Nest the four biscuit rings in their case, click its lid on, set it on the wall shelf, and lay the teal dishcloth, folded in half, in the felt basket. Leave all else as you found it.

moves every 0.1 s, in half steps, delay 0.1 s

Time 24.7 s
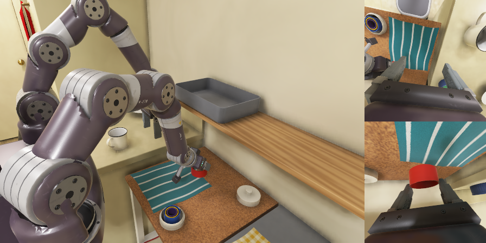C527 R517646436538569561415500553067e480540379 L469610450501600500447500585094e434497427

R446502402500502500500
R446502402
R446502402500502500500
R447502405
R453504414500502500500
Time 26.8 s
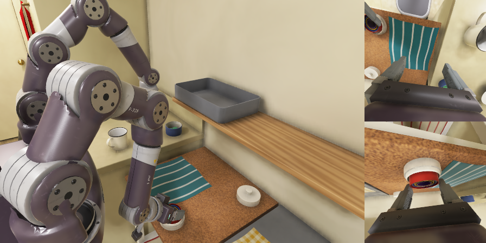C527 R491657390540569560417500556067e477549370 L469610450501600500447500585094e434497427

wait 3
R501498498
hold
hold
R498498499
hold
hold
R498498499500500500513
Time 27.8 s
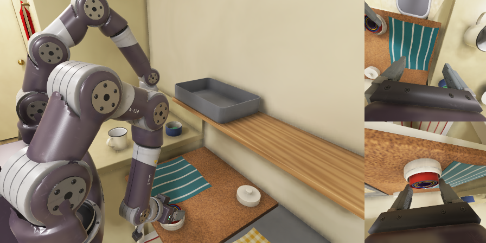C527 R491657390540569560417500556067e477549370 L469610450501600500447500585094e434497427

hold
hold
hold
R501484498
R504460498
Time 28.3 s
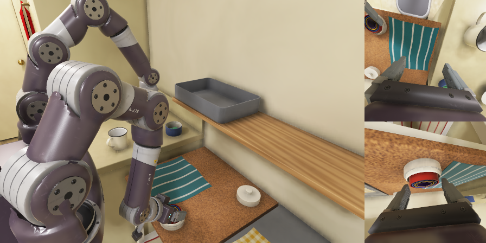C527 R491657391540569560417500556080e477549370 L469610450501600500447500585094e434497427

R525456505499506502500
R562474516499514502500
R586490523497518501493
R595498525496518502500
R594500526496516502490
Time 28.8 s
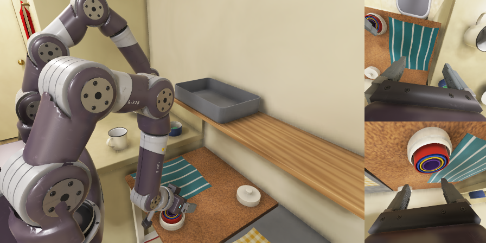C527 R503650394544571556422500562073e482540367 L469610450501600500447500585094e434498427

R594500526496514502500
R592498525498514503490
R592498525498514503500
R594498526496512502491
R594500526496510502500
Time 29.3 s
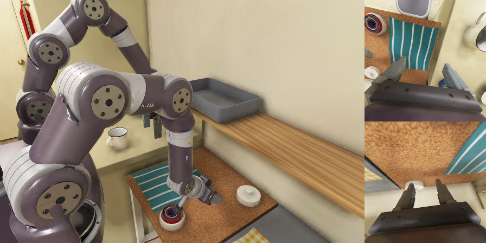C527 R529651402549573547431500572053e491539365 L469610450501600500447500585094e434497427

R591500527498510503496
R591498527498510503500
R585498525499508502500
R573498521499506502500
R549498514
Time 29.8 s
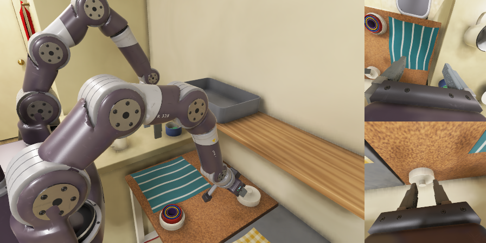C527 R554652409550576541437500578040e500545365 L470610450501600500447500585094e433497427

R521498505
hold
hold
hold
hold
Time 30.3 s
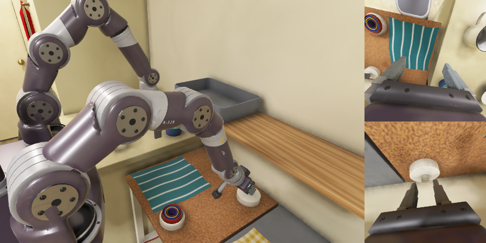C527 R561652411551577540438500579040e502547365 L469610450501600500447500585094e433497427

R510512510
R522526518
R523530519
R522526518
R513514509
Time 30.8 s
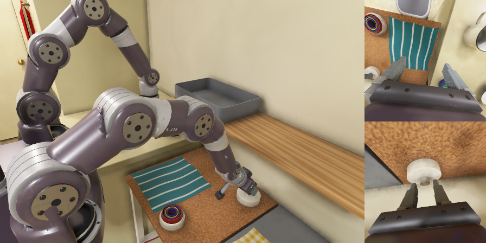C527 R565657414550577540438500579040e503554366 L470610450501600500447500585094e433497427

hold
R498498499
R498498499500502500475
R498498499
hold
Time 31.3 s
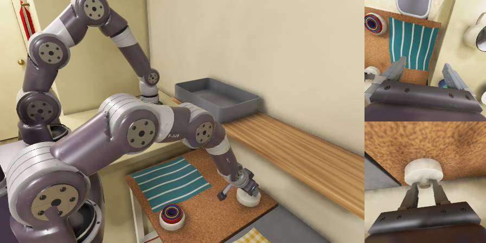C527 R567659415551577539439500579025e504558367 L469610450501600500447500585094e433497427

hold
R497496498
R483476493500498500500
R465454488
R447444482500496500500
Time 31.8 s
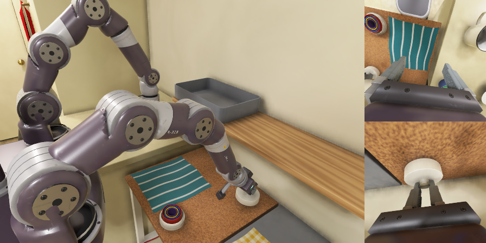C527 R565657415551577540439500579024e503555367 L470610450501600500447500585094e433497427

R433446478500494500500
R421460474500494500500
R411478470500494500500
R407492469500492500500
R404498470499490502500
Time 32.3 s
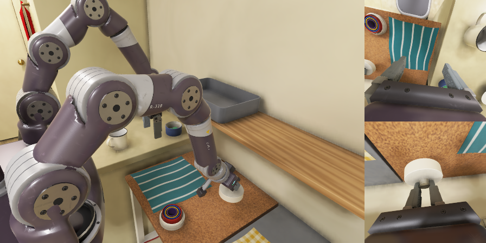C527 R544645408549576542435500576024e496537365 L469610450501600500447500585094e434497427

R404500467499490502500
R402500466500490500500
R401500468500488500500
R402500469500486500500
R404502470500486500500
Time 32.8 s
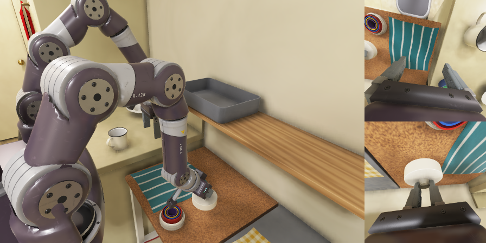C527 R518645399545576547427501569024e486531365 L469610450501600500447500585094e434497427

R407502469500484500500
R417500472502486501500
R428500477502486501500
R438502481500488500500
R448500483500490500500
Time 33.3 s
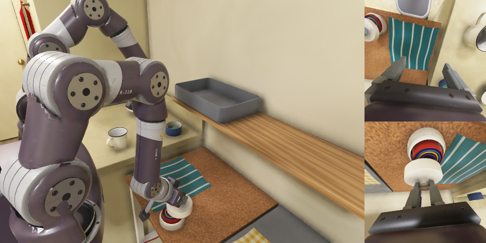C527 R496645392538576552419500559024e478531366 L469610450501600500447500585094e434497427

R471498489500492500500
R489498495
hold
hold
R500512500
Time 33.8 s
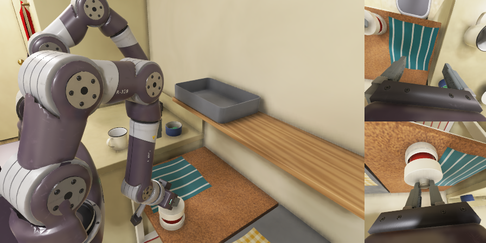C527 R491645391536577553417500555024e475532367 L469610450501600500447500585094e434498427

R499524502
R499528502
R500526500
R499524497
R499520497
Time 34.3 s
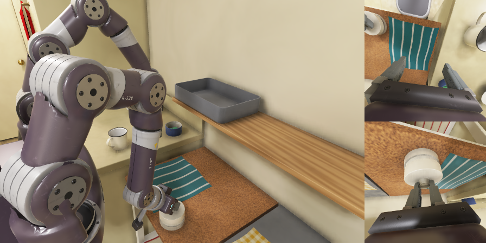C527 R491652391536576553417500555024e476538369 L469610450501600500447500585094e434497427

R498518499
R498520499
R498520499
R498518499498500503500
R498518499
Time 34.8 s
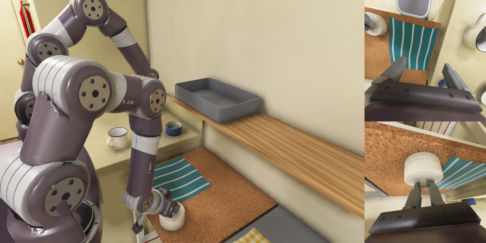C527 R491654391537575554417501555024e477541370 L469610450501600500447500585094e434498427

hold
R498514499
R498500499
R498484499
R498466499
R497454498
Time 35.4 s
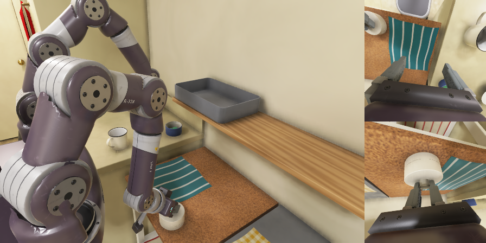C527 R491653391536577554417500555024e477540369 L470610450501600500447500585094e434498427

R497456498
R498464499
R500478500
hold
R499498497
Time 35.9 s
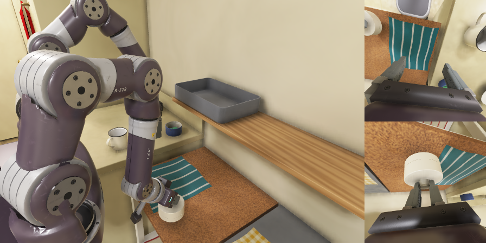C527 R491643391536577554417500555024e475530367 L469610450501600500447500585094e434497427

hold
hold
R515468493500506500500
R534436490500512500500
R546416486500516500500
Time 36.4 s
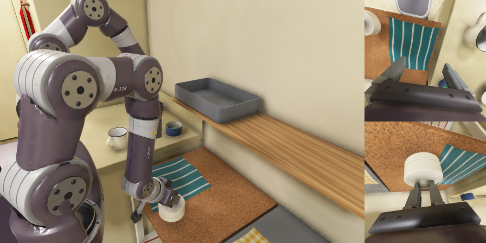C527 R492641391536577553418500557024e475527365 L469610450501600500447500585094e434497427

R552408485500518500500
R552404485501516498500
R552402485501516498500
R552402485500516500500
R552404485500516500500
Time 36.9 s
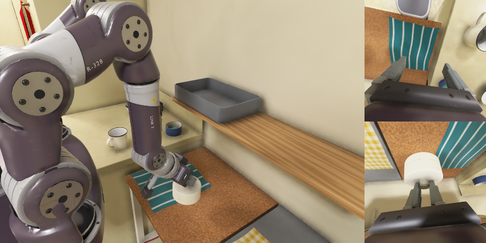C527 R506617387544577547427500568024e471504350 L469610450501600500447500585094e434498427

R552404485501514498500
R554402486501514498500e465450449
R554400486500514500500e470452459 Le498502499
R552402488500514500500e474456467 Le495504497
R554406489499512497500e478468472 Le495504497
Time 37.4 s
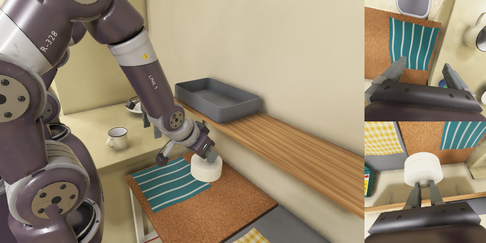C527 R521591384549577541436499577024e462488335 L470610450501600500447500585094e434497427

R559406495501512498500
R567418502501510498500
R575432511501508498500
R577454522501506498500
R576472534
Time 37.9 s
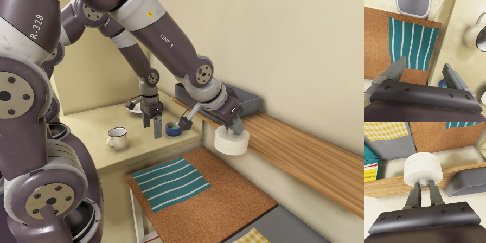C527 R538569384553577536444500583024e460483331 L469610450501600500447500585094e433498427

R575486542499502497500
R573496546
R565502543
R556506539
R546506532
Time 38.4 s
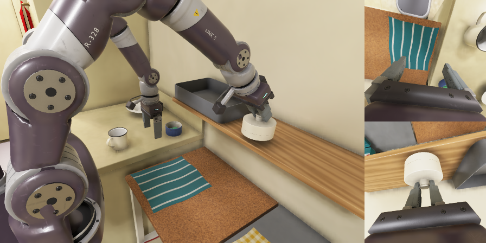C527 R559567395553577534446500584024e475489341 L470610450501600500447500585094e433498426

R536506525
R518504513
hold
hold
hold
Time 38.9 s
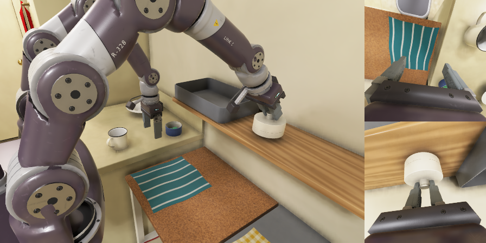C527 R567569401554577535446500584024e482494345 L470610450501600500447500585094e433498426

R498498499
hold
R498500499
R498504499
R498508499
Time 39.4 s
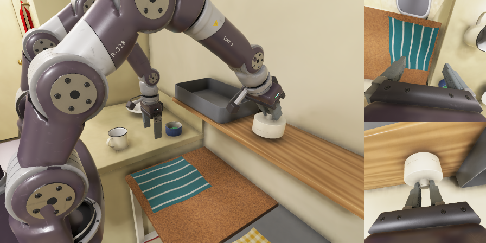C527 R567569401554577535445500584024e482494345 L470610450501600500447500585094e433498426

R498508499
R497508498
R496508499
R497506501
R498506499
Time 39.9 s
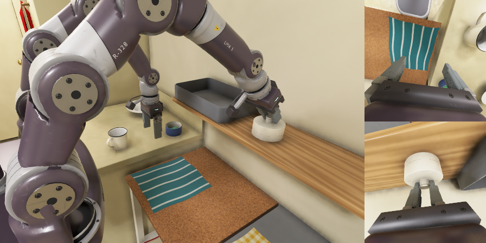C527 R567572401554577535445500584024e483495346 L470610450501600500447500585094e433498426

R498498499
hold
hold
R497498498
hold
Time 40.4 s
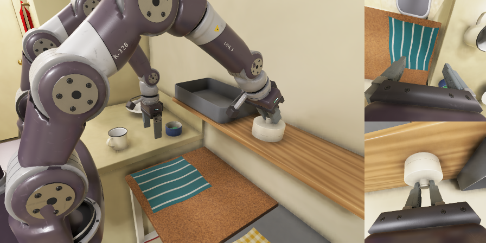C527 R567572401554576535445500584024e483495346 L470610450501600500447500585094e433498426

hold
hold
R498498499500500500518
hold
hold
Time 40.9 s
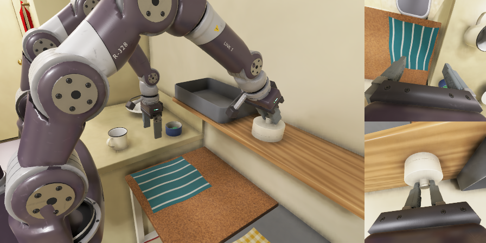C527 R567572401554576535445501584040e483495346 L469610450501600500447500585094e433498426

hold
R490492493 L498502499500504500500
R474476482 L500510500500514500500
R453468470 L501518503500524500500
R433476456 L501524503500530500500
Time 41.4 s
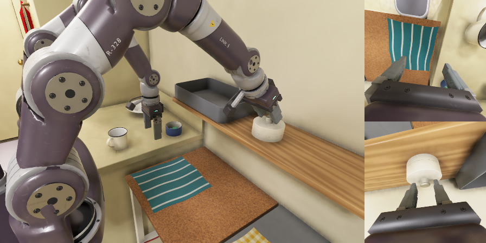C527 R564569399554576535445500584042e481493344 L470612450500600500453500588094e434499427

R418498450499498502500 L502526504500532500500
R410524457493492503500 L502526504501532498500
R416546473488484504500 L504526505501532498493
R430562495481476506500 L504528505500532500500
R444570514478470507500 L504526505500532500489
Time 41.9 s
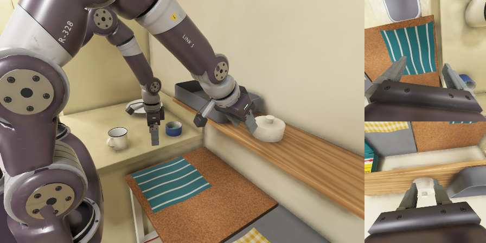C527 R544572389552578535440503580042e467486336 L471618451501600500479500598093e438504430

R454570524478468507500 L504526505500532500500
R457568526478468507500 L504526505500532500494
R457566526479468505500 L502526504501532498500
R458564525482468505497 L501526503501532498494
R460564526482466505500 L502526504500532500500
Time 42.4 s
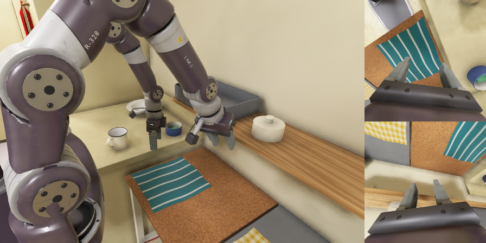C527 R531593396536588531418515555042e472490344 L472627453500600500513500599070e442509433

R460564526481466506500 L502526504500532500495
R462564527481466506500 L504526505500532500500
R463564525484468506500 L504526505501532498493
R461564524485468504500 L502526504501532498500
R461562524485466504500 L502526504500532500493
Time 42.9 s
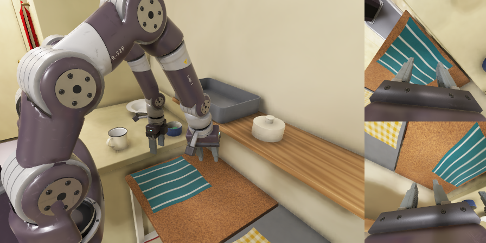C527 R521611403522594524404517524039e478499356 L473635455500600500542500591058e445516436

R461562524484466506500 L502530504500532500500
R464562524484466506497 L502532504500532500492
R464562524485466507500 L502532504500532500500
R464560524485466507500 L502534504500532500491
R464560524487466505500 L502538504501532498500
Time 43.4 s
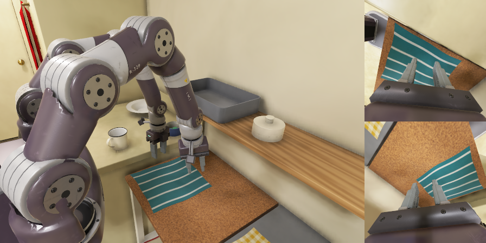C527 R511629410511598514401512490036e481512369 L474644457500600500568500573034e449523439

R462564523487466505500 L504544505501532498500
R462570523488466506500 L502552504500530500500
R468576522488468506497 L503556502500528500500
R473580518491474506500 L502556501501520498500
R479576512494480505500 L500544500501510498500
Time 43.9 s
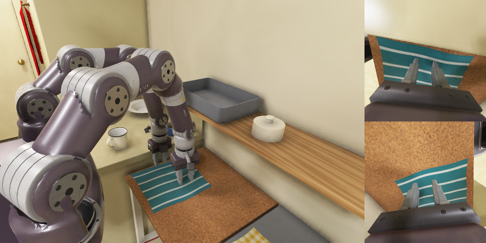C527 R501649416502600503409503458033e481529381 L476658458500600500586500551034e453535442

R487568508496488502500 L498522499
R495552504500494500500
R498524499 L499498497500500500500
R499504497 L499496497
R499498497500500500500
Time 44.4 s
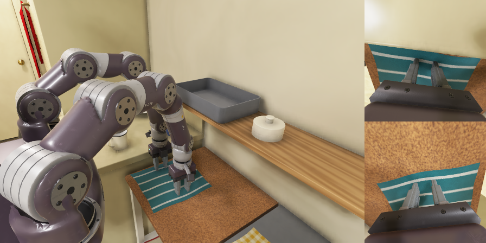C527 R499663418500600500413500451033e481544386 L476663458500600500587500549034e454541443

hold
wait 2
L499498497
L499496497
L498496496
hold
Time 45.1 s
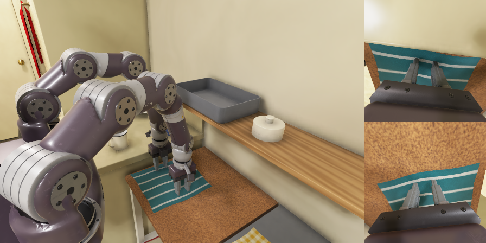C527 R499663418500600500413500451033e481544386 L476663458500600500587500549034e454541443

L499498497
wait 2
R497508498 L503508502
R493518495 L507520505
R495518497 L505520503
R499498497 L498498499
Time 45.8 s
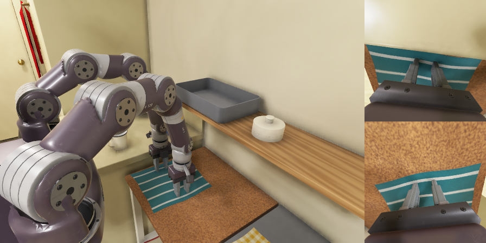C527 R498665417500600500413500451033e481545387 L476664459500600500587500549032e454543443

hold
hold
R498498499 L499498497
hold
hold
R501500498 L499500497
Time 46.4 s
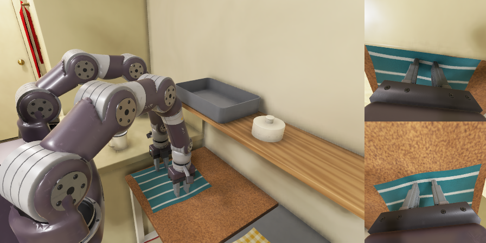C527 R498665417500600500413500451033e481545387 L476664459500600500587500549034e454543443

R499504497 L499502497
R499506497 L499504497
R498506499
R500506500
R501504498500500500467 L499504497500500500467
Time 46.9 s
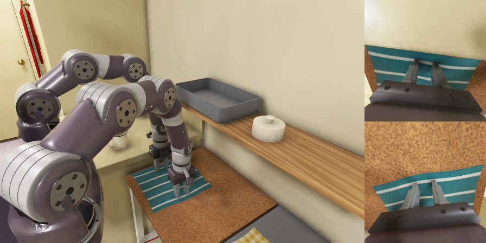C527 R498666417500600500413500451033e481547387 L476665459500600500587500549034e454543443

R499502497
hold
R498500499 L497502498
R498502499
hold
R498504499 L497504498
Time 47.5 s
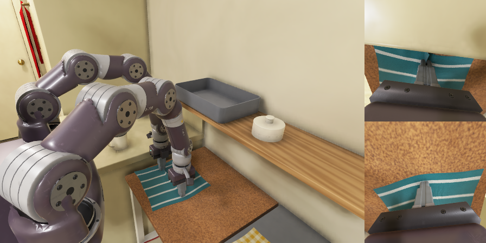C527 R498667417500600500413500451000e482547387 L477665459500600501587499549002e454543443

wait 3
R498492499
R498486496500500500534
R499488497
hold
hold
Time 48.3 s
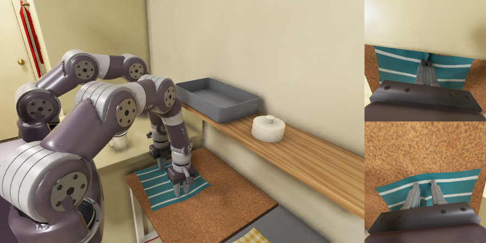C527 R498666417500600500413500451030e481546387 L477665459500600500587500549002e454543443

R498500499
R498504499
R498508499
R500506500
hold
